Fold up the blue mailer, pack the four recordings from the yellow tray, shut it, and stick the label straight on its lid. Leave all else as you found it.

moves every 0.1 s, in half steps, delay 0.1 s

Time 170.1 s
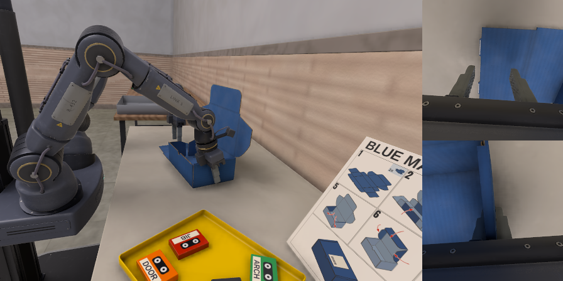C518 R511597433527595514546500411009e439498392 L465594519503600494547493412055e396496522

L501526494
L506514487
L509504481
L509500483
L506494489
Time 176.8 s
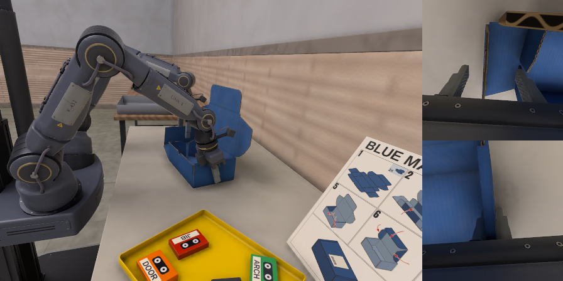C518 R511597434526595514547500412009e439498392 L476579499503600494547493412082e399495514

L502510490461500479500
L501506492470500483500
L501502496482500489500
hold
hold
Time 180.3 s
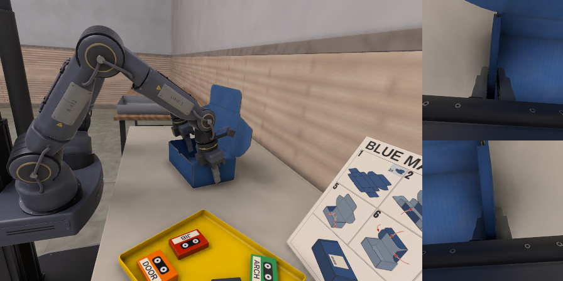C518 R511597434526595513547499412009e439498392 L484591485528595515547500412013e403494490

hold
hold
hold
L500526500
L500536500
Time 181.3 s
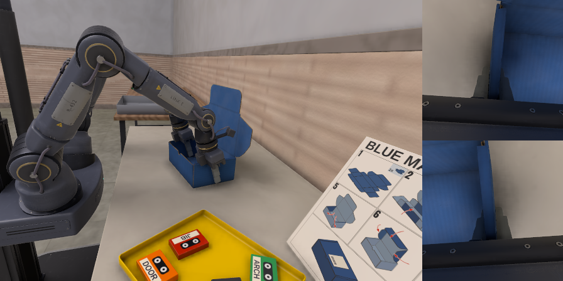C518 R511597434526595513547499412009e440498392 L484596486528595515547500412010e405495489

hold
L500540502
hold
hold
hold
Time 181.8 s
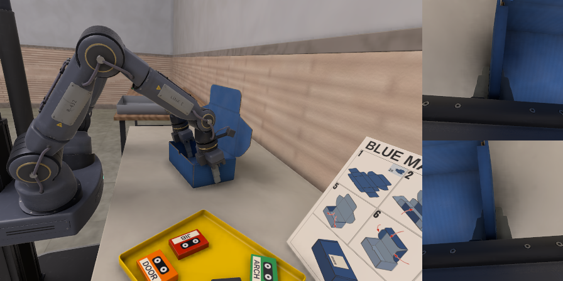C518 R511597434526595513547499412009e440498392 L483597486526595514547500412010e406496490

R502508502 L502518502502500498497
R501498504 L502502502
R501496504 L502498502
L502496502
L498498500501500496500
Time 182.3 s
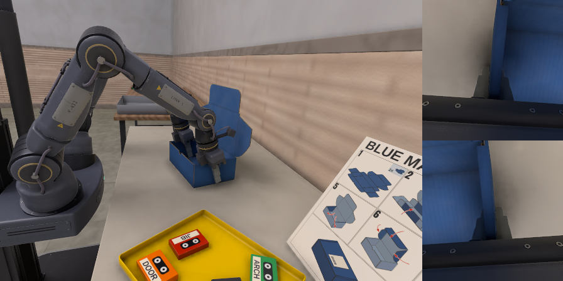C518 R511597434527595514547500412009e439498392 L484597486526596514547501412009e405496490

hold
hold
hold
R498498500
R498492500 L500494500e503496507
R498482500e505488495 L500482500e503484507
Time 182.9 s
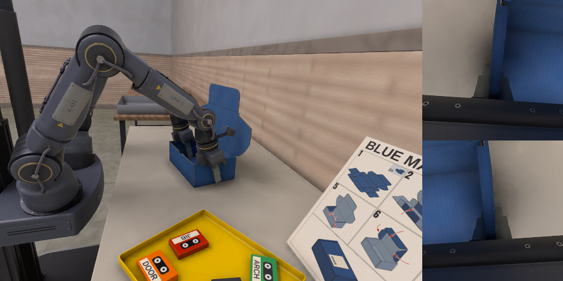C518 R511596434527595514547500412009e439497391 L484596486527595515547500412009e405495490

R498470502e507474495 L500468500e504470503
R498458502e504462499 L498458500e502460498
R498448502e500456500 L498450500e500456500
R498446502e498456500 L498446500e498456502
R498452502e500458500 L498452500e500458500
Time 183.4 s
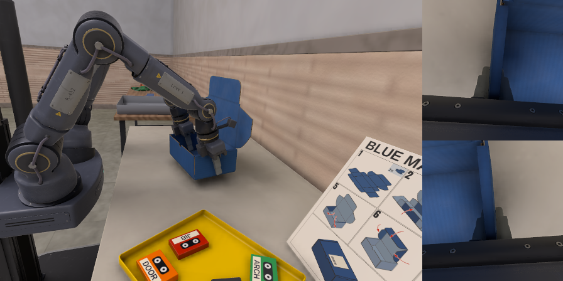C518 R511586434527595514547500412009e438487390 L484586486527595515547500412009e404485491

R498458502e504460503 L498458502e502458498
R498458502e504458503 L498458500e502458498
R498458502e504460503 L498458500e502460498
R498454502500500500500e502458500 L498456500e502458500
R498458502e502460500 L498458500e502460500
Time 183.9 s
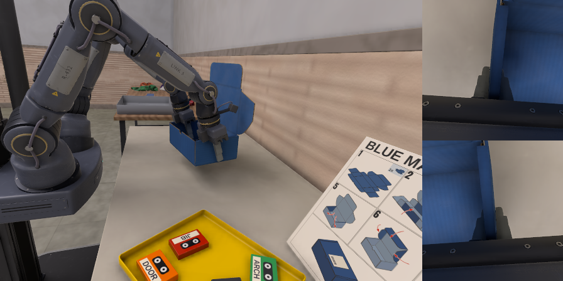C518 R511574434527595514547500412009e438476390 L484574486527595515548500412009e404473491

R498458502e502460502 L498458500e502460500
R498458502e502460502 L498458500e502460498
R498456502e502460500 L498456500e502460498
R496458499e502460500 L498458500e502460500
R496458499e502460502 L498458500e502460500
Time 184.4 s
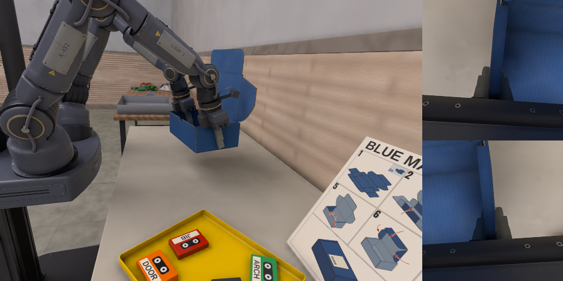C518 R511563434527595515547500412009e438465390 L484563486527595515548500412009e404462491

R498460502e504462503 L498460500e504462499
R498462502e506462503 L500462502e504460499
R498474502e510466504 L498474500e509466497
R496486501e508480503 L498486500e507480497
hold
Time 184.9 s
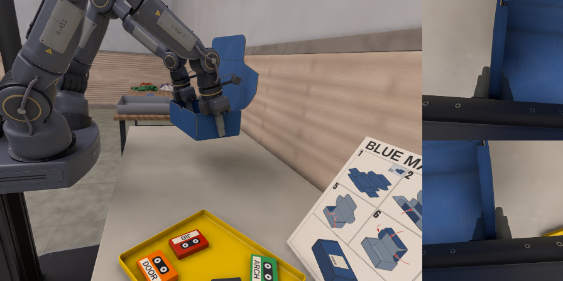C518 R511554434527595515547500412009e439456391 L484554486527595515547500412009e405453490

hold
R498496502
hold
hold
B499496497
B497486489
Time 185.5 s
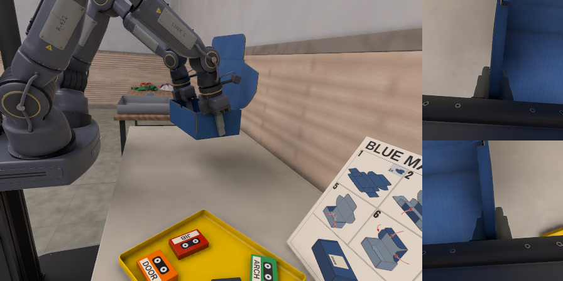C518 R511554434527595514547500412009e439456390 L484554486527595515547500412009e405453490

B493472480
B489458470
B486448463
B485442459
B484441458
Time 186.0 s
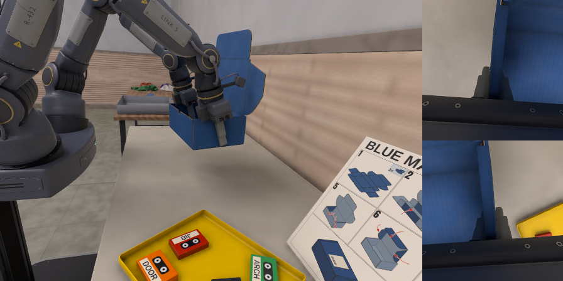C518 R511554399529595512538500408009e434456359 L488554453528595512539500408009e411453462

B485443459
B487450463
B490460470
B493473480
B496487490
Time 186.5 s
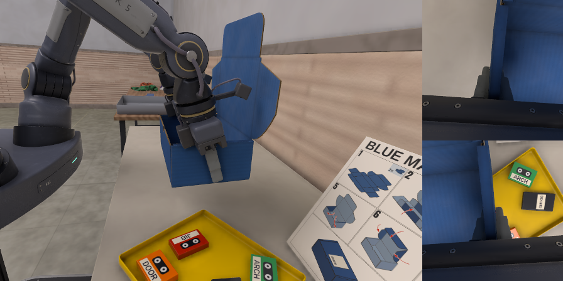C518 R505554352530595508525500403009e424456326 L489554409530595508526500403009e414453431

hold
hold
hold
hold
hold
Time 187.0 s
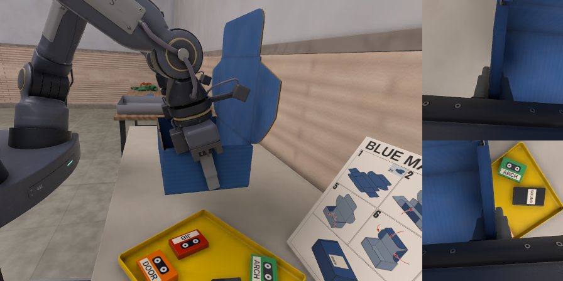C518 R504554350530595508525500403009e423456325 L489554407530595508525500403009e414453430

hold
hold
R485512518500502500500 L489512518500502500500
R470526533500504500500 L478526535500504500500
R457540551500506500500 L468540553500506500500
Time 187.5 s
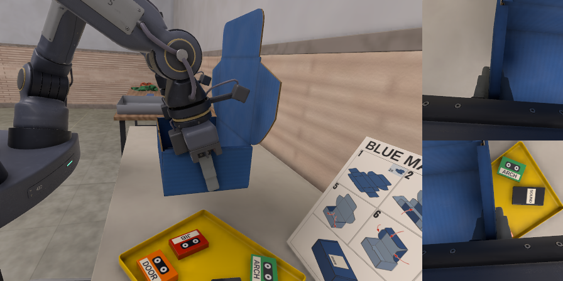C518 R502556351530595507524500403009e423455327 L488556409530595508524500403009e414453431

R449546560500508500500 L463548563500508500500
R444552563500508500500 L460552568500508500500
R444550563500508500500 L460552566500508500500
R444552563500508500500 L460552566500508500500
R444552565500508500500 L460552568500508500500
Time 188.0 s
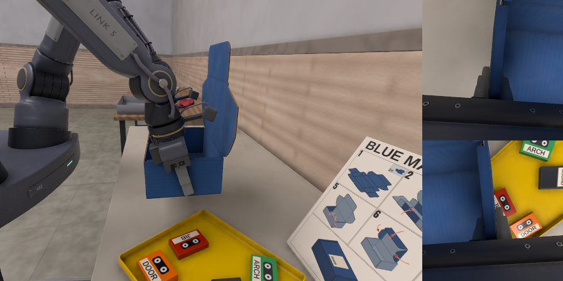C518 R489569367530595505517500401009e425455343 L479570425530595505517500401009e415453439

R444550563500508500500 L462550567500508500500
R442552563500508500500 L460552566502508500500
R444552563500508500500 L461552564502508500500
R447552562500506500500 L461552562500506500500
R457546549500506498500 L469548549500506500500
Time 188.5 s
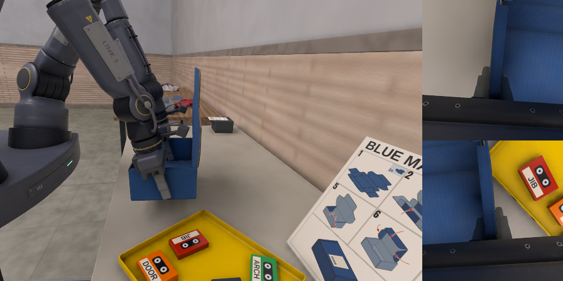C518 R475584385530595503509500400009e424459369 L469584443531595503510500400009e421457445

R470542531 L480542531
R483538515 L487538514
R495532503 L495532503
R498526500 L498524500
R500518500 L498518498500500500500
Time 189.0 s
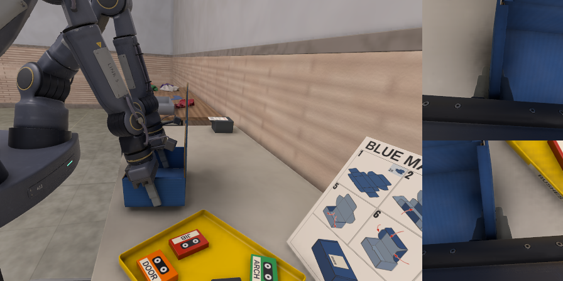C518 R470595391531595502507500400009e424466381 L466595449531595502507500400009e429463442

R498508500
L498502498
hold
hold
R498498500500500500500 L498498500
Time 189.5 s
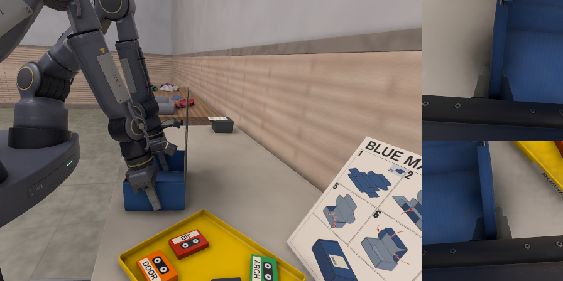C518 R470596391530595502507500400009e425467382 L465596449530595502507500400009e429464442

hold
R500498500500500498500
hold
hold
hold
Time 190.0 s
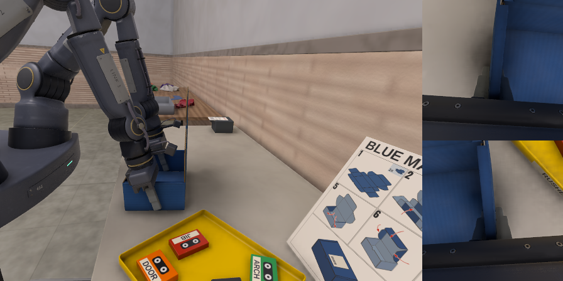C518 R470596391530595502507500400009e425467382 L465596450531595502507500400009e429464442

hold
hold
hold
R498500500500500500517 L498498500500500500517
hold
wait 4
